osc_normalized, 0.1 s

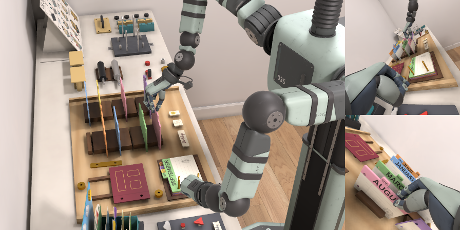R 361 -397 110, 11 7 -99, 96 -25 9, 1, tips 12 31 105, 20 44 106, 6 45 105, -8 34 55. L 423 12 101, -21 -32 -92, -30 92 -25, 0, tips 18 -37 68, 14 -41 105, 5 -36 63, -8 -34 56. Base. Camera 905 812 1087, -36 -71 -60, -89 45 1

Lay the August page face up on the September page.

[0.000, 0.000, 0.000, 0.000, 0.000, 0.000, 1.00, 0.003, 0.015, -0.007, -0.002, -0.007, -0.004, 0.000, -0.007, -0.003, 0.000, 0.000, -0.006, 0.000, 0.000, 0.000, 0.000, 0.000, 0.000, 1.00, 0.000, 0.000, 0.000, 0.000, 0.000, 0.000, 0.000, 0.000, 0.000, 0.000, 0.000, 0.000, 0.000, 0.000, 0.000]
